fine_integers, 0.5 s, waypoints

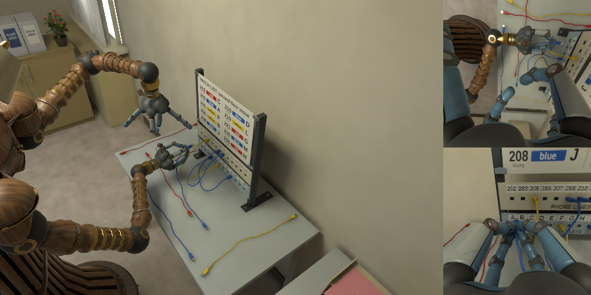R 743 307 937, 97 23 3, 18 -68 -71, 2, tips 0 -12 177, 10 0 178, -1 9 177, -12 -1 178. L 591 205 1197, 2 0 -100, 47 88 1, 21, tips 0 20 163, 146 0 157, 0 -20 163, -146 0 157. Base. Camera 374 -920 2049, 33 68 -65, 91 -42 2
74344,30741,93718,-17354,5051,-16192,211,0,-1229,17682,1044,-8,17751,-62,943,17717,-1218,-123,17764,59068,20501,119678,7523,30340,87,2099,0,2045,16303,14609,-27,15743,17,-2013,16252,-14608,26,15732,0,0,0

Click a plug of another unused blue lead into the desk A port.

77531,33786,89103,-17680,5591,-16401,0,0,-189,17046,-905,-35,16494,0,-899,16477,746,30,16533,58954,20530,119842,7861,30427,-21,2123,0,2064,16318,14544,-29,15792,-3,-1948,16271,-14559,26,15699,2,3,-2
